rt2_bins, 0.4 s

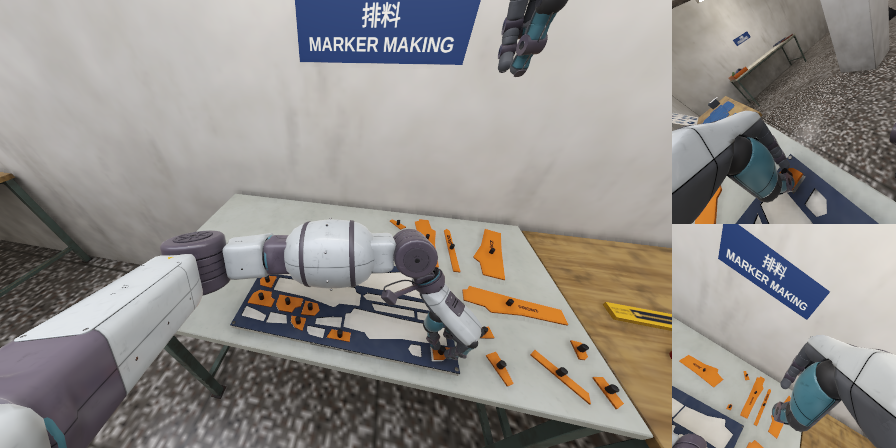R 679 -157 580, 0 0 -100, 100 0 0, 13, tips 21 34 153, 23 82 155, 8 54 93. L 494 -179 52, -4 -7 -100, 43 90 -8, 1, tips 21 -41 153, 24 -71 156, 9 -54 81. Base. Camera 220 17 603, 76 15 -63, 20 -98 0

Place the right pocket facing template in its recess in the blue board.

0 128 128 128 128 128 128 227 128 128 128 128 128 128 128 128 128 128 129 127 128 129 127 255 128 128 128 128 128 128 128 128 128 128 128 128
